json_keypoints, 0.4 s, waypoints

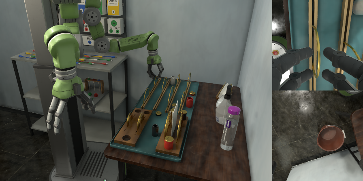R 202 -536 275, 0 0 -100, 48 88 0, 126, tips 18 -74 147, 18 74 147, -18 74 147, -18 -74 147. L 412 291 86, 15 -3 -99, 97 -17 15, 14, tips 19 15 147, 18 -15 146, -18 -15 146, -18 15 146. Base. Camera 511 -1138 698, -14 88 -45, 99 16 -1
{"right": {"points": [202.2, -536.1, 394.9, 166.8, -599.6, 274.7, 237.0, -471.5, 275.1], "thumb": [18.4, -73.8, 146.7], "index": [18.4, 73.7, 146.7], "middle": [-18.4, 73.7, 146.7], "ring": [-18.4, -73.7, 146.7]}, "left": {"points": [393.8, 294.2, 204.2, 428.4, 288.0, 88.2, 395.4, 293.8, 83.0], "thumb": [18.9, 15.2, 146.9], "index": [18.4, -14.7, 146.5], "middle": [-18.4, -14.5, 146.3], "ring": [-18.4, 14.6, 146.4]}, "base": [0.0, 0.0, 0.000]}

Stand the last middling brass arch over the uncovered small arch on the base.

{"right": {"points": [202.3, -536.0, 394.9, 166.8, -599.4, 274.7, 237.1, -471.3, 275.2], "index": [18.4, 73.6, 146.7], "middle": [-18.4, 73.6, 146.7]}, "left": {"points": [393.8, 294.2, 204.3, 422.0, 289.3, 87.3, 402.2, 292.8, 84.1], "thumb": [18.9, 8.2, 146.9], "index": [18.4, -7.7, 146.5], "middle": [-18.4, -7.5, 146.3], "ring": [-18.4, 7.6, 146.4]}, "base": [0.0, 0.1, 0.000]}
